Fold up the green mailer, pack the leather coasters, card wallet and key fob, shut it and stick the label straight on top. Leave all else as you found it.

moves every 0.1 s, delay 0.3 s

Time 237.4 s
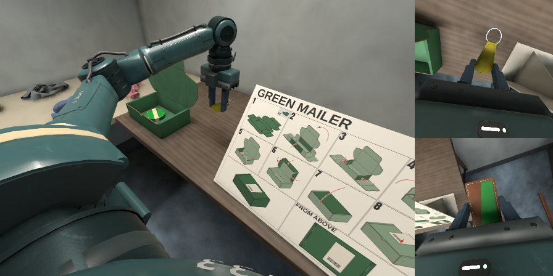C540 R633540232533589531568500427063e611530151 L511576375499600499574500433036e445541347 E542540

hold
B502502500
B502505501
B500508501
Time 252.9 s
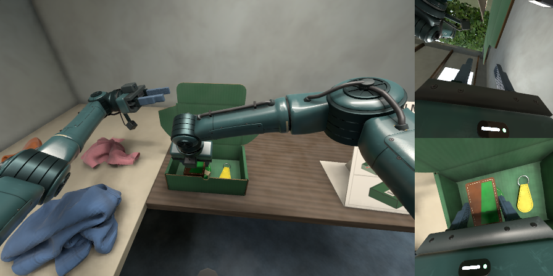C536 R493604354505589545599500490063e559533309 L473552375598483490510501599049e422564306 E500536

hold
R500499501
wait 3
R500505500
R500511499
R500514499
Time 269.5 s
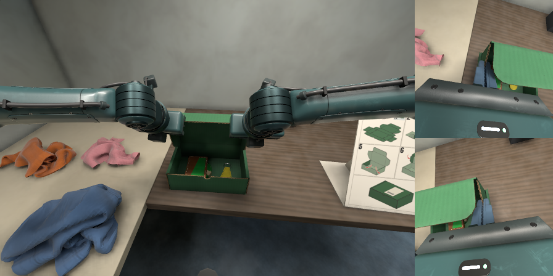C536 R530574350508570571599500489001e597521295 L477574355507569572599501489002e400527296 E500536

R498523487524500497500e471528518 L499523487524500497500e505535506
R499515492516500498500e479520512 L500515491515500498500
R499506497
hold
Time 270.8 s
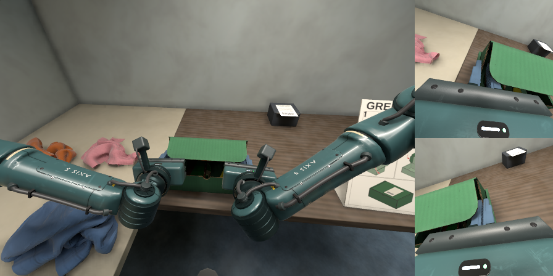C536 R528586341512529595599504486001e584532305 L477586347508529595600496493013e402543299 E500536

L499493478
R501500501 L498493480499499501500
L488494489496499501500
L478493500493500501500e476484481
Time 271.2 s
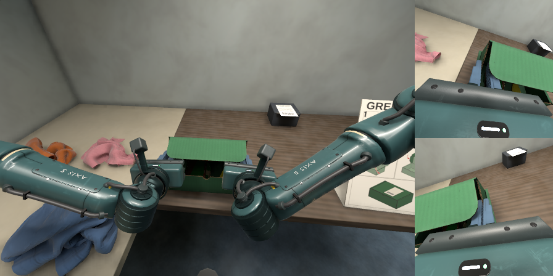C536 R528586341512529595599504486001e584532305 L476585343508529595600496493013e402543299 E500536

L473492505488501502500
L474490506483502503508
L479485506481502502500
L484480507480502502517
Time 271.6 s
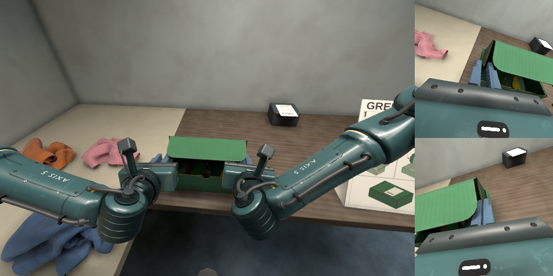C536 R528586341512529595599504486001e584532305 L472582339507534594600496494013e397540295 E500536

L493476508480502503500
L502475507481504504510
L513478506484514508500e509476501
L520483504486525512511e510480503
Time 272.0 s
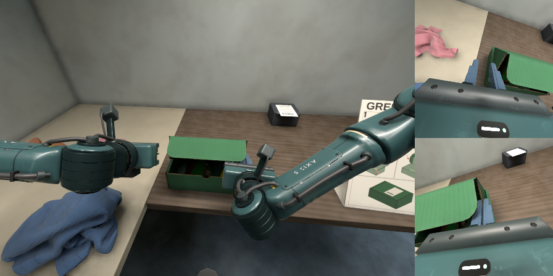C536 R528586341513529595599504486001e584532305 L462576341507558581600499492029e386530284 E500536

L525490503487531514500e515485509
L527495501488532514511e519489514
L529499500488532514500
L529501500489531514510
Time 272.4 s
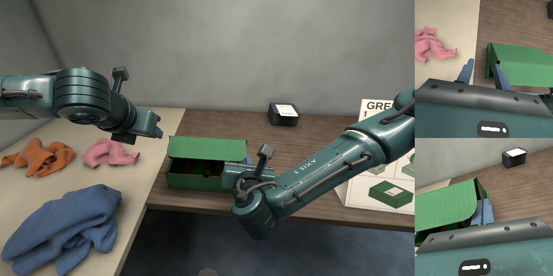C536 R528586341513529595599504486001e584532305 L466566344513576564596507473048e389520283 E500536

L529502500489532514500
L528503499488532514508
L528504499488532514500
L528505499489531514500
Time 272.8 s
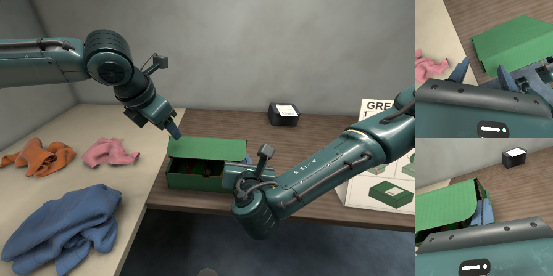C536 R528586341513529595599504486001e584532305 L477565344520588544575515436064e399516291 E500536

L528506498489532514500e548500520
L528508498489531514500e551501517
L527510498491524511500e547502513
L525510498494517507494e539505510
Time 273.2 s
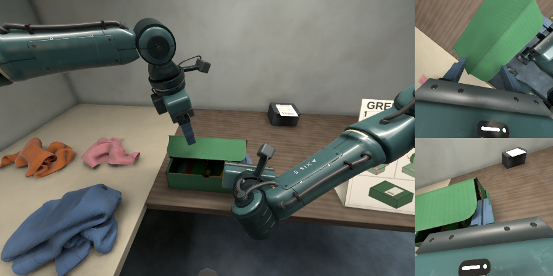C536 R528586341513529595599504486001e584532305 L490566344514598517530512405076e415517301 E500536

L516511500497509504500
L505512502500503501490
L500513502
L500512502
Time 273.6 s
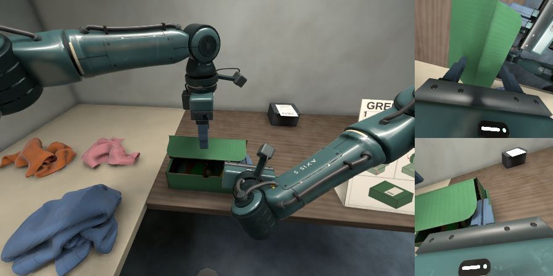C536 R528586341513529595599504486001e584532305 L501570343501600500494500400074e435518306 E500536

L500508502
hold
hold
hold
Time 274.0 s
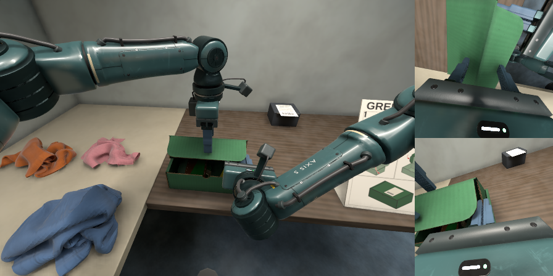C536 R528586341513529595599504486001e584532305 L503575343500600500491500400064e437521308 E500536

R500500500500500500511
hold
hold
hold
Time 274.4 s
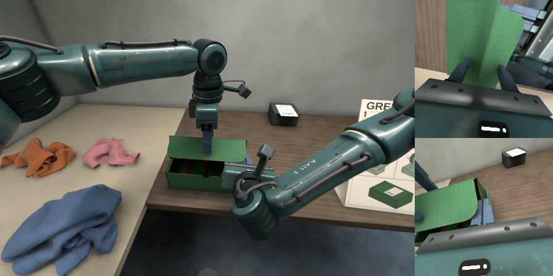C536 R528586341513529595599504486001e584532305 L503576344500600500491500400064e436521308 E500536

R499499496
R499496489
R498494483500499500500
R497494481
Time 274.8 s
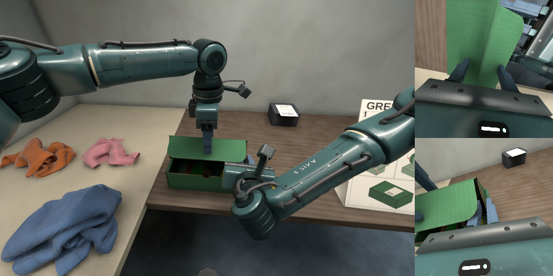C536 R528586341513529595599504486012e584532305 L503576344500600500491500400064e436521308 E500536

R502498484499499501500
R511504490496498504500e516496493
R519510496492497507497
R520512500487496511500
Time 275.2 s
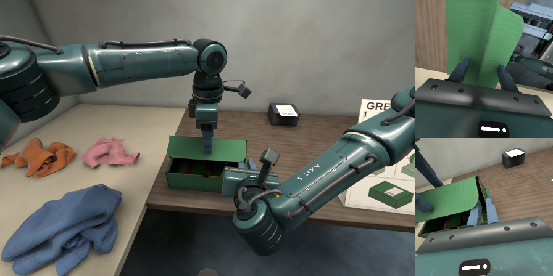C536 R527584334512529595599504487012e583532305 L503576344500600500491500400064e436521308 E500536

R516512506484496513497
R508510514483495514500
R500510518485495513495e529496477
R494510518488496511500
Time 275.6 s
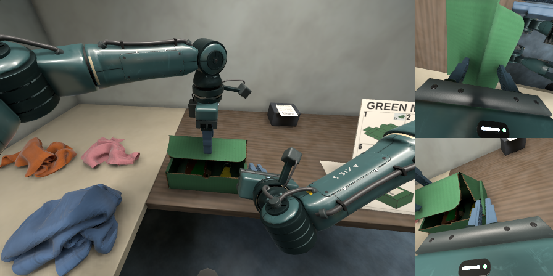C536 R534588333503543590598514490005e596531299 L503576344500600500491500400064e436521308 E500536

R492508513491498508500
hold
R499501501
hold
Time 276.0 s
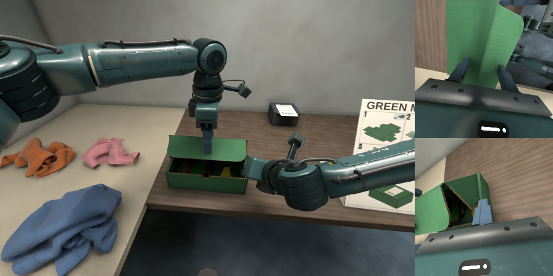C536 R534592340489560580595529491000e609529290 L503575344500600500491500400064e436521308 E500536

hold
hold
R500501500
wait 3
R500501501
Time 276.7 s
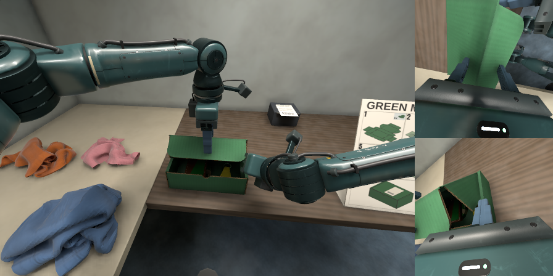C536 R533592341488561578595531491000e609530289 L503575344500600500491500400064e436521308 E500536

R499502501
R499505501
R500508500
R500510500
R500509500
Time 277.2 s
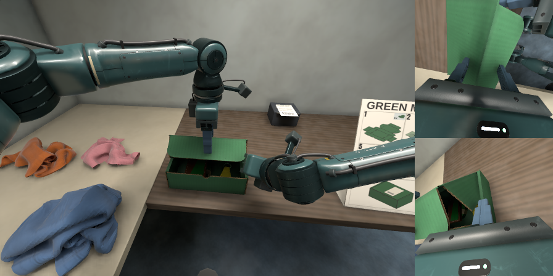C536 R533593341488561578595531491000e609530290 L503575344500600500491500400064e436521308 E500536

R500505500
L500501500
hold
hold
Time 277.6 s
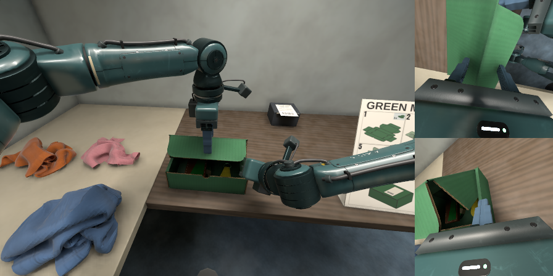C536 R533596341488561579595531491000e608533291 L503575344500600500491500400064e436521308 E500536

L500503501505500500497
L500505501509501500496
L500506501512501499500
L500506501512501499500
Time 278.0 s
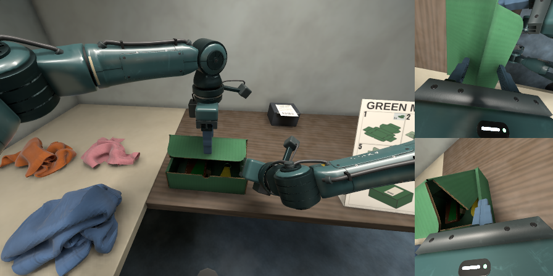C536 R533596341488560579595531491000e608533291 L503576344500600501491501400064e436521308 E500536

L500506501512501499500
L500506501512500499496e492493496
L500506501512500499500
L500506501511500499497
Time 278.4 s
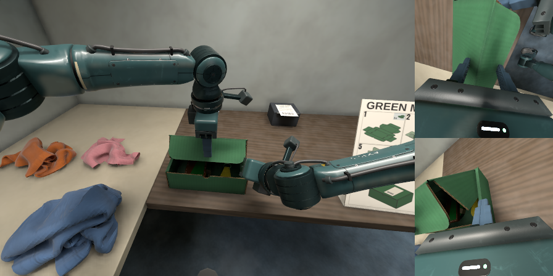C536 R533596341488560579595531491000e608533291 L503578344502598518490518402060e432520307 E500536

L500506501512500499500
L500507500512500499500
L500506501512500499500
L500506501511500499496
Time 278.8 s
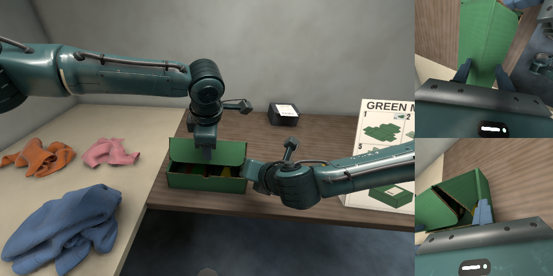C536 R533596341488560579595531491000e608533291 L503580344503594534490534407053e429517305 E500536

L500506501512500499500
L500506501512500499497
L500506501512500499500
L500506501512499499497e504499501
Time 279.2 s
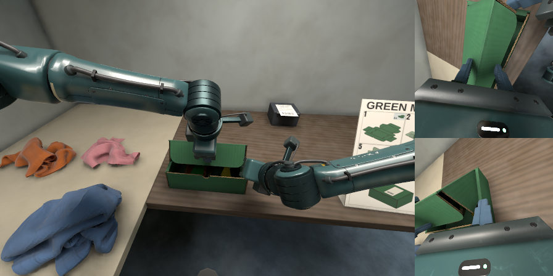C536 R533596341488560579595531491000e608533291 L503582344505586550490550414049e428516305 E500536

L500506501511499499500e505499501
L500506502511500499497
L500508501512500499500
L500510500512500499503
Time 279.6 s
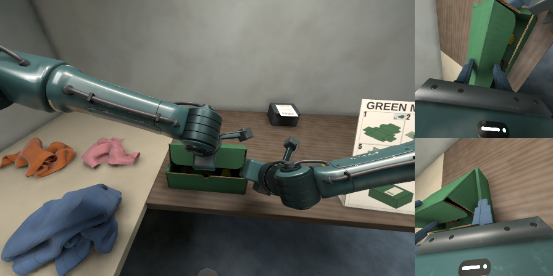C536 R533596341488560579595531491000e608533291 L503584344507576565492565424044e428516305 E500536

L499514498511499499500
L499516497510499499500
L499512498
L500506500502500500500
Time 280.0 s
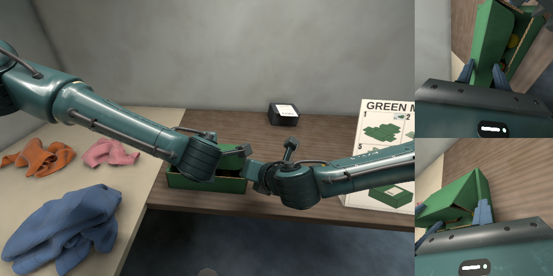C536 R533596341488560579595531491000e608533291 L503587344508564577493577437045e430518306 E500536

hold
hold
hold
hold
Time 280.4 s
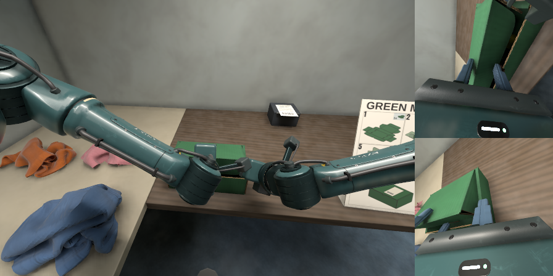C536 R533596341488560579595531491000e608533291 L502590342509558581494582443045e433521308 E500536

R501496500 L499501500489500502503
R503489500e504489495 L499502498480500503507
R508485500e508488490 L499500497476500502500
R512486499e511491487 L500500495475500502503
R516490498e514495484 L500501495474500502500
R517492498 L500501495475500502504
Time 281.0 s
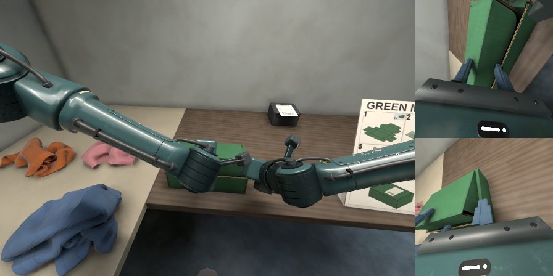C536 R534594341488561578595531491000e609531290 L502591342507568573492573432052e431520306 E500536

R518494499 L500502494475500502500
R518495499 L499503494475500502510
R519496498 L499507492475501502500
R517496498 L499509491476501502500
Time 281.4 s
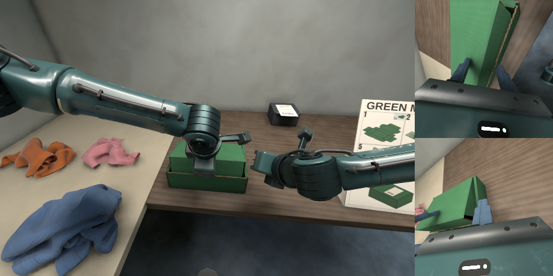C536 R540589340488561578595531491000e615528283 L502591340504590544490544411060e429519306 E500536

R511497499 L499511493484500502500e510511505
R504499500 L500511496492500502500
L499511498497500501500
L499511499497500500500
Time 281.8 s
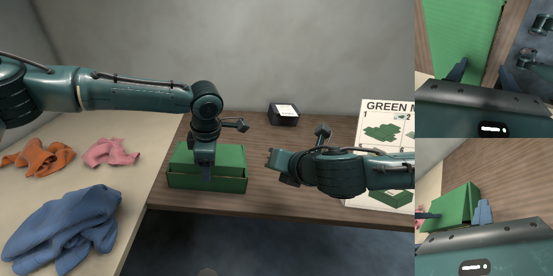C536 R547587339488561578595531491000e621529275 L502592337501599510489510401070e430524308 E500536

L499511499497500500500
L500510499
L500507499498500501500
hold
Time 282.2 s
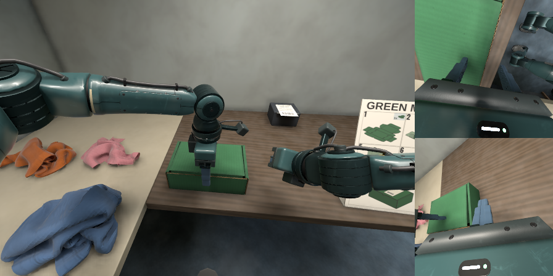C536 R548587339488561578595531491000e622529274 L502596336500600502489502401070e432527309 E500536

hold
L500505499
L500507499
L500507499499500500500
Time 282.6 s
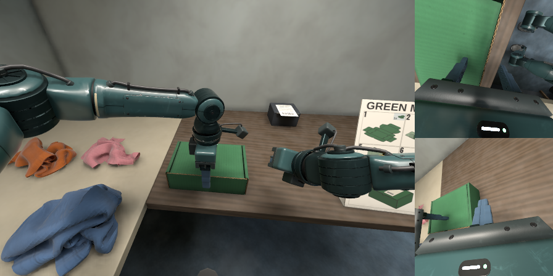C536 R548587339488561578595531491000e622530274 L502598336500600501489500401070e433528309 E500536

hold
hold
R507498521505508510510e502506500 L499495499
R513495541509516520508e501514503 L498483500498498500500
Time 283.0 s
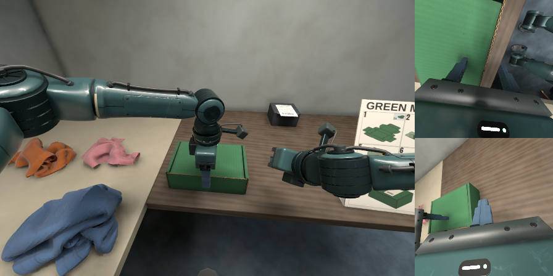C536 R548587339488561578595531491000e622530274 L502598336500600502489501401070e433528309 E500536

R517493550511519525500e500518505 L493475505499490499500
R516492549511519525503e495518510 L486475508500480499494
R516493549511519525500e494518512 L480482511500473499500
R516494550511519525503 L476488514501469499491
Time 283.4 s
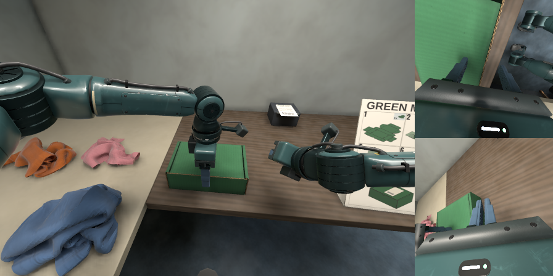C536 R551586347489554583588544483006e622532274 L501595335500600500490500401070e432527309 E500536

R518494549512519525500e490528514 L474491515501468499500e482492493
R521495548512519525503e490537512 L474492515501469498496e483492493
R526497546512519525500e489542510 L475492515501469498500e484493493
R529498543511519525500e486542509 L475492514501469499495e485494493
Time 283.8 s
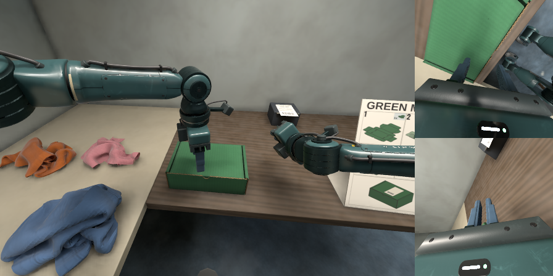C536 R558583368497538593560575471011e620540279 L494587340501600502525501403058e426523306 E500536

R530499538510518524500e484543507 L476492513501471499500e486495493
R530500534510517522505e480549504 L478493512501473499495e489496494
R534503532507513516500e479546501 L478493513501472499500e490496494
R538505533503506508503e483533500 L476492514501470498496e490495494
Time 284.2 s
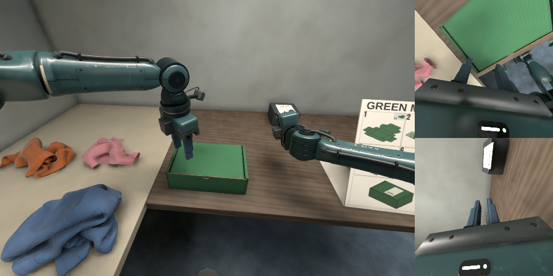C536 R568581388512523596521594474014e615556284 L483584346502600504566502425049e419520303 E500536

R541504534e485520503 L475492514501469498500e490495494
R540504533e483514507 L475493514501469499500e492496494
R530503525e485509507 L481494511501477499500e495497496
R514502512e492504504 L491498505500489499500
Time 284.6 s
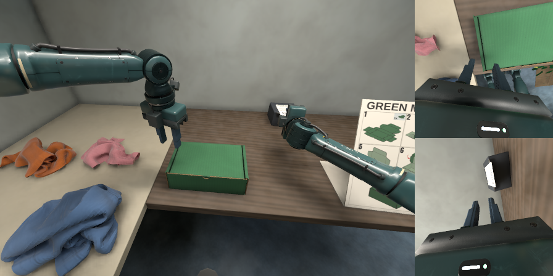C536 R581582402524518595495598482022e607573285 L474581352502600507591501458040e414518301 E500536

L498499501
hold
hold
R500500500
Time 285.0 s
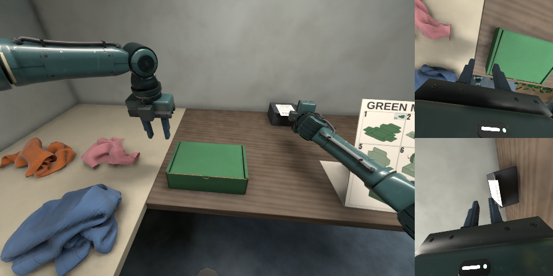C536 R594583412524518595495598483022e602576288 L466578356501600508599500489040e412516299 E500536

hold
L501500500
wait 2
R500502500
R499510501
R498520503e487516500
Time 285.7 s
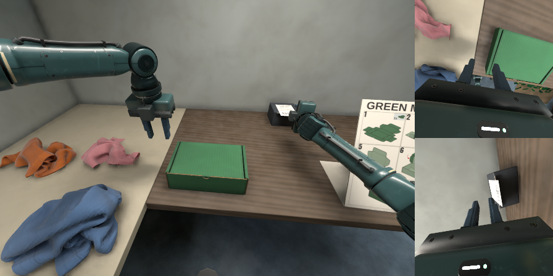C536 R594583412524518595495598483022e602576288 L466578356501600508599500489040e412516299 E500536

R498525505e482520500
R498525507e480518502
R500519513501500499500e477510508
R500514517e474504512
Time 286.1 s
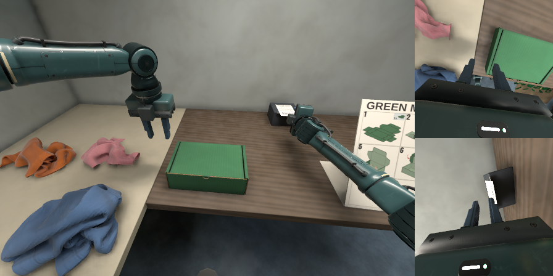C536 R593588413524518595495598483022e600579288 L466578356501600508599500489040e412516299 E500536

R501507517e477498513
R501503513e482495511
R501500512e485493511
R500500510e486493510
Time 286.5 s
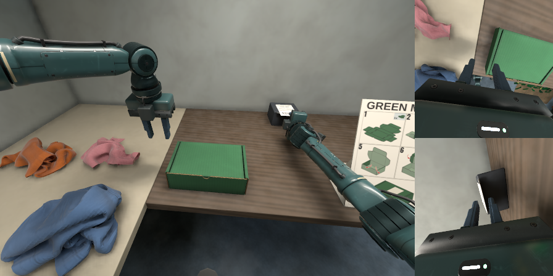C536 R593595419524517596496599484022e590584291 L466578356501600508599500489040e412516299 E500536

R500500506e491496506
Re497498502
hold
hold
